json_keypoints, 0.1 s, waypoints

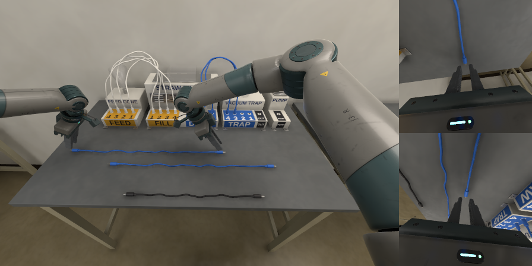R 608 -72 57, 0 -50 -87, 100 0 0, 22. L 606 574 57, -1 50 -87, -100 0 0, 22. Base. Camera 139 4 570, 73 1 -69, 2 -100 0
{"right": {"points": [608.0, -12.1, 161.3, 587.4, -72.2, 57.4, 629.1, -72.1, 57.4]}, "left": {"points": [607.1, 514.1, 160.7, 585.2, 573.9, 56.8, 627.7, 574.1, 56.6]}, "base": [0.0, 0.0, 0.000]}

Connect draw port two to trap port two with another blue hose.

{"right": {"points": [607.8, -14.4, 157.5, 587.4, -74.2, 53.4, 629.2, -74.1, 53.5]}, "left": {"points": [606.8, 514.6, 157.0, 585.2, 573.9, 52.7, 627.7, 574.2, 52.7]}, "base": [0.1, 0.6, -0.001]}
